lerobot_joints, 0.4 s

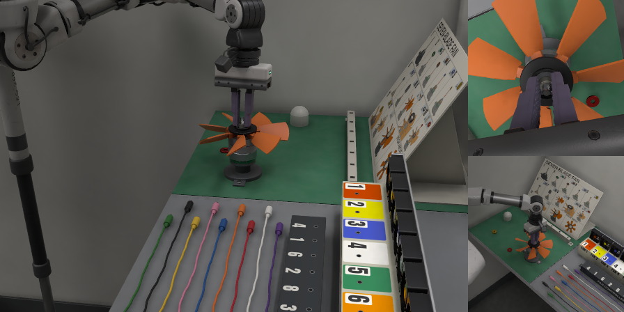R joints -59 103 91 105 72 81 52, 722 20 948, -2 -12 -99, -99 13 1, 14. Torso joints 628. Base. Camera 909 -1207 1437, -15 90 -42, 99 16 -1
{"j1.pos": -58.5, "j2.pos": 103.5, "j3.pos": 91.3, "j4.pos": 105.2, "j5.pos": 71.7, "j6.pos": 81.4, "j7.pos": 51.9, "grip.pos": 13, "t1.pos": 628.2, "forward.pos": 0.0, "left.pos": 0.0, "turn_left.pos": 0.0}

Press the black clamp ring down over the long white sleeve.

{"j1.pos": -58.2, "j2.pos": 103.6, "j3.pos": 91.5, "j4.pos": 105.1, "j5.pos": 71.8, "j6.pos": 81.6, "j7.pos": 51.7, "grip.pos": 26, "t1.pos": 628.1, "forward.pos": 0.1, "left.pos": -0.1, "turn_left.pos": 0.0}
